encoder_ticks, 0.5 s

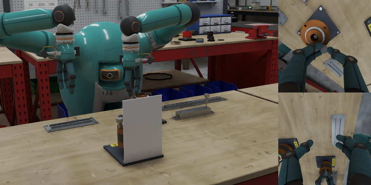R joints 118 92 -73 113 -69 98 50, 437 -302 1026, 1 -1 -100, -100 0 -1, 61, tips 0 -40 146, 12 38 147, -12 38 147. L joints 136 33 -89 89 -66 82 38, 445 -67 981, 0 0 -100, 72 -70 0, 11, tips 0 15 145, 12 -13 146, -12 -14 146. Torso joints 406. Base. Camera 1627 -632 1320, -86 43 -26, 45 89 -2
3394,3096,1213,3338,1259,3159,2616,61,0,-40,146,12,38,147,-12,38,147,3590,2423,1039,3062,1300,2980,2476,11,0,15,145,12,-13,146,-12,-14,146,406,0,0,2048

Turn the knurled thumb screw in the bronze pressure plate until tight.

3393,3096,1212,3339,1259,3158,2616,61,0,-40,146,12,39,147,-12,39,147,3527,2417,1126,3066,1235,3042,1769,0,0,4,140,12,-5,143,-12,-5,143,407,0,0,2048
